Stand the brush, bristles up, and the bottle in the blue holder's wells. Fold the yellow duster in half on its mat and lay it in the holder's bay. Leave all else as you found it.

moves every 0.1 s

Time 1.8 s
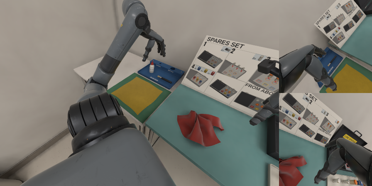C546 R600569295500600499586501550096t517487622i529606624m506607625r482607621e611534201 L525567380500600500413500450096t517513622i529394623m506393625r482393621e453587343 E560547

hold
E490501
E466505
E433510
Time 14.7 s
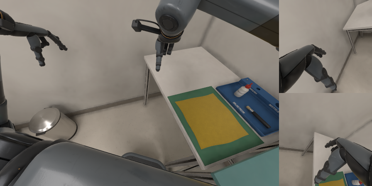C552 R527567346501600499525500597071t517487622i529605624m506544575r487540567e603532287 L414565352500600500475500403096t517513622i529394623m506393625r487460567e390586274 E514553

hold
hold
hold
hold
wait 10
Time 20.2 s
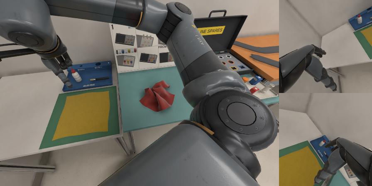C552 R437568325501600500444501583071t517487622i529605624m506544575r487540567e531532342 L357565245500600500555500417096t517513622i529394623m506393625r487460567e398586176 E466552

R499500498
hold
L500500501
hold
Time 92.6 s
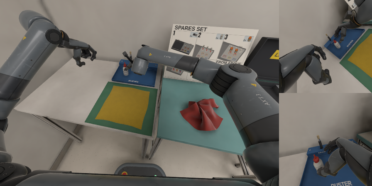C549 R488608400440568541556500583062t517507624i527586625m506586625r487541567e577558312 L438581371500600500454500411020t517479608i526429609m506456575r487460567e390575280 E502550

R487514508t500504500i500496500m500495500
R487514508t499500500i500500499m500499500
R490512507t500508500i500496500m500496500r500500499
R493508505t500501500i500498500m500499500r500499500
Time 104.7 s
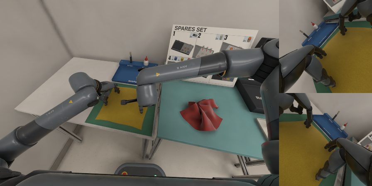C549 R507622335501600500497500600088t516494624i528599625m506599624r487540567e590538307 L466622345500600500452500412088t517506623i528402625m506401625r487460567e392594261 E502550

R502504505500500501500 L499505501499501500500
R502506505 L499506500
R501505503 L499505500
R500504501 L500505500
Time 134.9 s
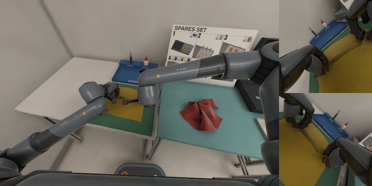C549 R508625337499600500497500600000t518544621i525559624m506559623r486543556e591539307 L470624348503599513474513404000t518453618i525442622m506444621r487460564e397601260 E502550

Lt502488495i499507498r500500497
Lt500499501i500503500m500501501r500500497
Lt500503502i500502500m500499502r500500497
Lt499505503i500501500m500498502r500500497
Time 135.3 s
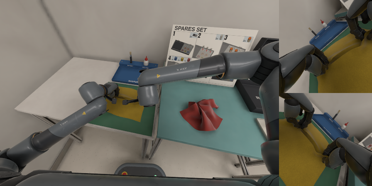C549 R508625337499600500497500600000t518544621i525559624m506559623r486543556e591539307 L470624348503599513474513404000t518454619i525442623m506445622r487460560e397601260 E502550

Lt499506503i500500501
L500500500499500500500t499507503i500499501m500498502r500499498
L500501502494500501500t500506502
L501502503489501502500r500499501
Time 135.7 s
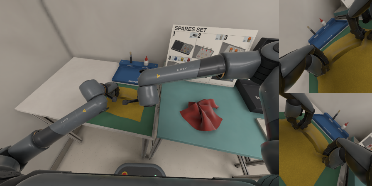C549 R508625337499600500497499600000t518543621i525559624m506559623r486543556e591539307 L470625349502600507473507404003t517461622i525442624m506443624r487459558e397601262 E502550

L501502503492501502500r500500503
L501503501497500501500t500502501r500501504
L500504499i500498501r500501503
L500503499t500502501m500499501r500500503
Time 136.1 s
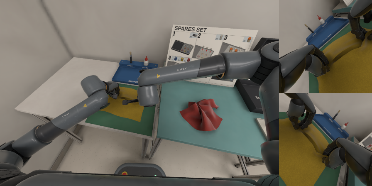C549 R508625337499600500497499600000t518543621i525559624m506559623r486543556e591539307 L470625349500600502473502404004t517463623i524443624m506442624r487459563e398600266 E502550

Lr500500502
Lr500500502
Lt500501500
hold
Lr500500501
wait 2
L501504501t500505501i501494501m500495500
L501504503t499514501i501486501m500487500r500500501
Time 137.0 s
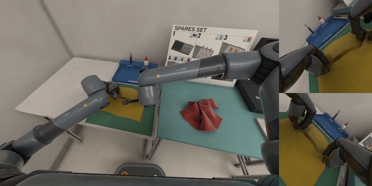C549 R508625337499600501497499600000t518543621i525559624m506559623r486543556e591539307 L470625349500600502473502404008t517465623i525441624m506440624r487459565e398600266 E502550

L501503504t500519500i502483501m500483500
L501503505t500519500i502482501m500486500
L501503505t500517500i501484501m500489500
L501503504t500511500i501487501m500491501
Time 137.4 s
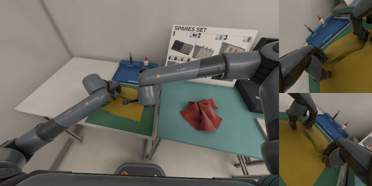C549 R508625337499600501497499600000t518543621i525559624m506559623r486543556e591539307 L471625351500600502473502404041t517482623i526422625m506427623r487459566e399600268 E502550

L501503503t500509500i501492500m500491501
Lm500492502
Lt500506501i500498500m500493502
Lt500495501i500501500m500500501
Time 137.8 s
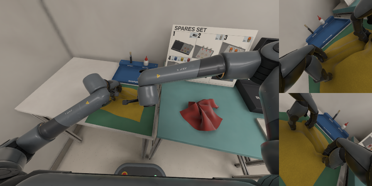C549 R508625337499600500497499600000t518543621i525559624m506559623r486543556e590539307 L471625352500600502473502404051t517486623i527417625m506421624r487459566e400600268 E502550

Lt501485499i499507500m500506499r500500498
Lt502476496i499512499m500511498r500500497
L499504500t502473494i499513499m500513497
Lt501486497r500500497
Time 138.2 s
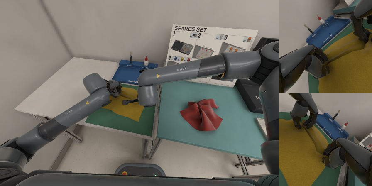C549 R508625337499600500497500600000t518544621i525559624m506559623r486543556e590539307 L471625352500600502473502404015t518461619i526428624m506432622r487459563e400600268 E502550

Lt500498500m500505500r500500497
Lt499505503i500503500m500501502
Lt499506503r500500497
Lt499505502
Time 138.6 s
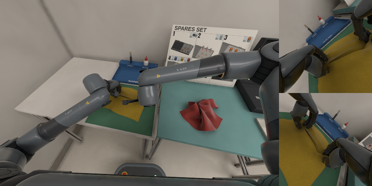C549 R508625337499600500497500600000t518544621i525559624m506559623r486543556e590539307 L471625352500600503473503404018t517465622i526428624m506434623r487459560e400600268 E502550

Lt500504501m500500501r500499498
Lr500499500
Lt500503501r500500502
Lt500503501i500502500m500499501r500500503
Lr500501503
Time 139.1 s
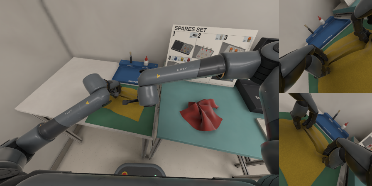C549 R508625337499600500497500600000t518544621i525559624m506559623r486543556e590539307 L471625352500600503473503404020t517468623i526429625m506434624r487459561e399600268 E502550

L499502499r500500503
L499501499
L499498500500500500500r500500502
L499493501501500500500
L499490502503500499500r500501501
